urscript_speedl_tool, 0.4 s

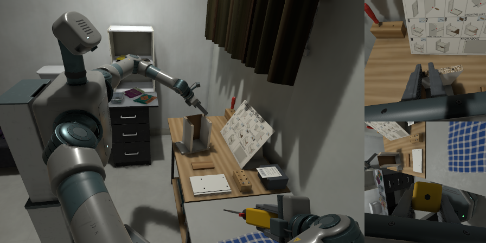R 235 514 399, -11 69 71, -3 71 -70, 42. L 176 672 1311, 64 74 22, 33 0 -94, 16. Base. Camera 909, 2 50 87, 100 -4 0

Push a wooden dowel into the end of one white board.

speedl(in_tool([0.001, 0.001, 0.000, 0.00, 0.00, 0.00]), a=5) # right
rq_move(192) # right
speedl(in_tool([0.006, -0.001, -0.017, 0.00, -0.93, 0.00]), a=5) # left
rq_move(223) # left
set_base([0.000, 0.000, 0.000])
